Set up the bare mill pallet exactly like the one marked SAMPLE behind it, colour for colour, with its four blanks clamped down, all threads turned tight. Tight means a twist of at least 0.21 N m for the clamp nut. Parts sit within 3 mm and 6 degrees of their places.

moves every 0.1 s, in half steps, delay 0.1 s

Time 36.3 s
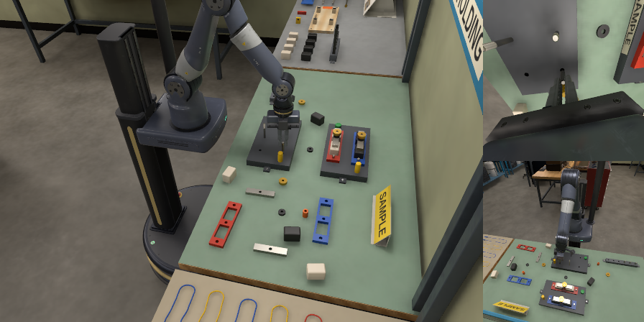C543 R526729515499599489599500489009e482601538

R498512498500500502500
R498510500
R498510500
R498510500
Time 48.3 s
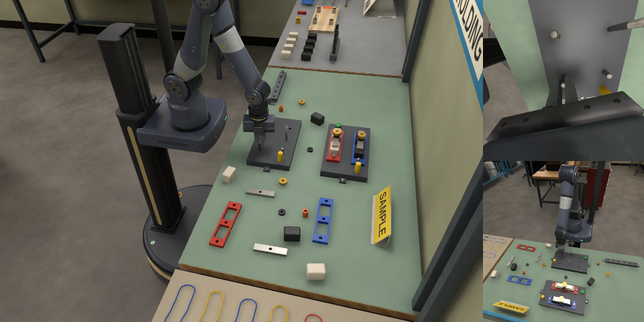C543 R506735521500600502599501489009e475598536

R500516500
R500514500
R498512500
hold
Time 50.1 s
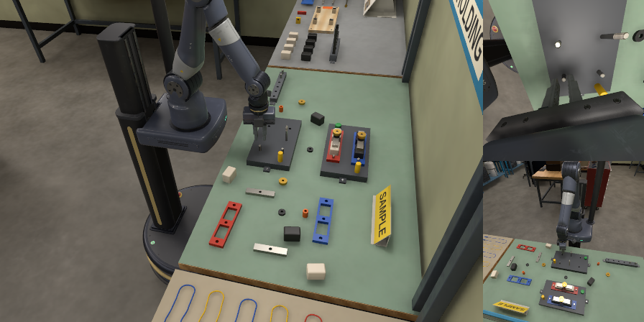C543 R507726525501600501599499489019e466594542

R524452597
R524466603
R526474605
R525480607
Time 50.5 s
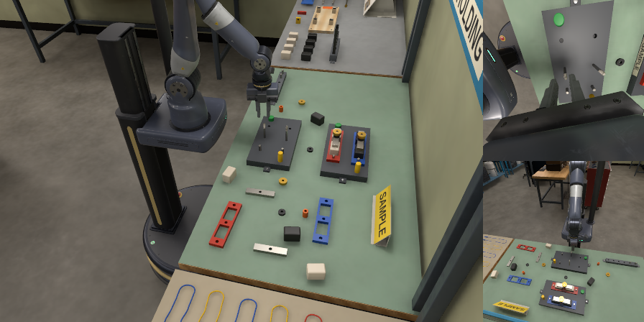C543 R511715545501600499599499489024e457591551

R525486607
R525492609
R525496611
R525498611
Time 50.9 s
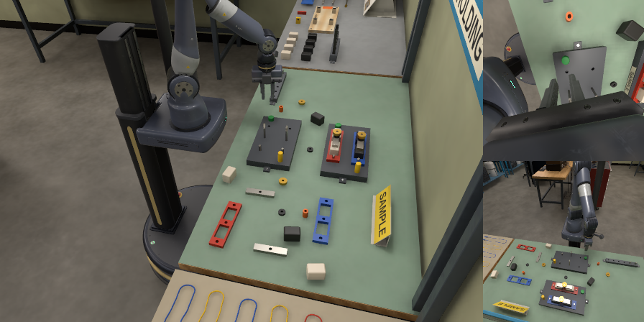C543 R517711568501600499599499489024e459591557

R525502609
R525504609
R527508609
R525510607
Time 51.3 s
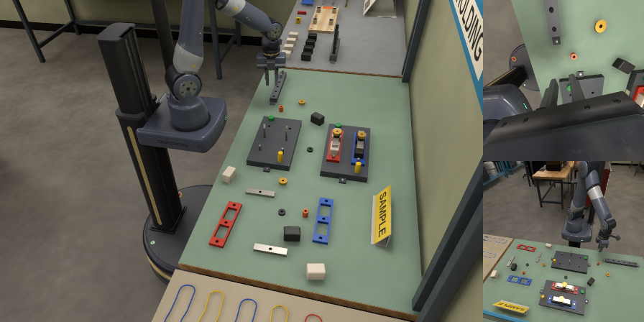C543 R522711593500600499599500489024e466594567

R525514609
R526516605
R526522605
R526526605
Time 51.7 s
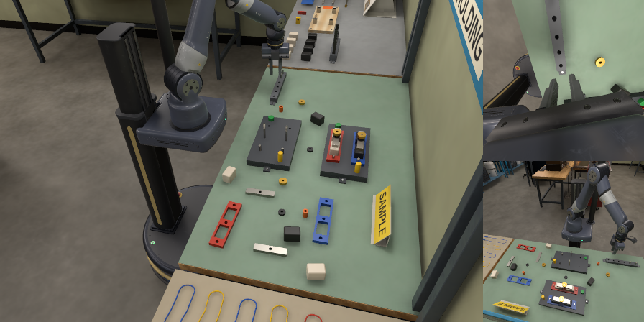C543 R528714616500600499599500489024e475600579

R524530603502500500500
R524536599
R522546589
R519554577
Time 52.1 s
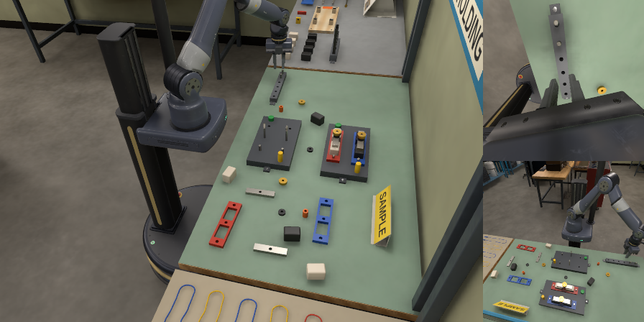C543 R533721639500600499599500489024e483611594

R510550548
R505538522
R502522506
hold
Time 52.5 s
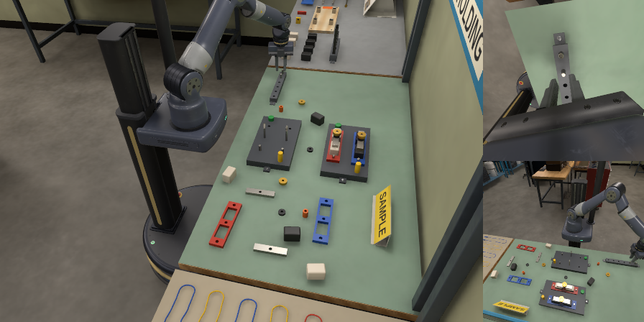C543 R536731651500600499599500489024e488621603

R498500498502500500500
hold
hold
R500510498
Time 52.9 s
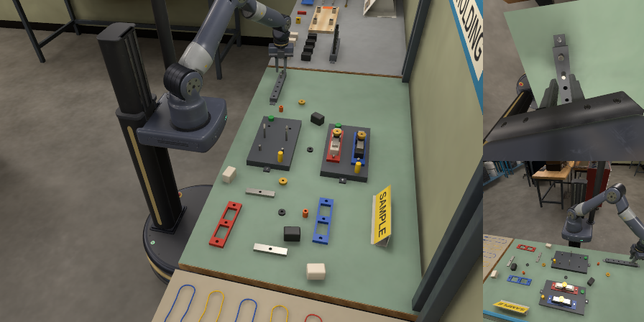C543 R536732651500600500599500489024e488622603

R500524498
R498530498
R498526498
R498518498
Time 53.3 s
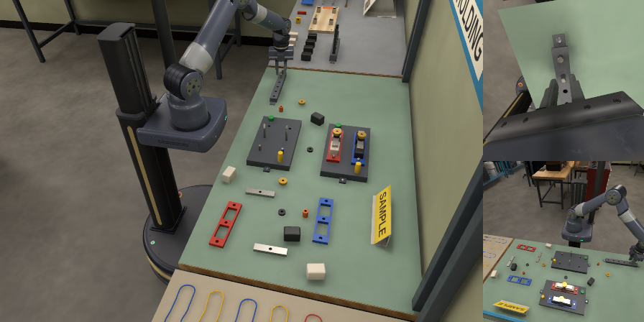C543 R536737651500600500599500489024e489624604

R500512500
R500506500
hold
hold
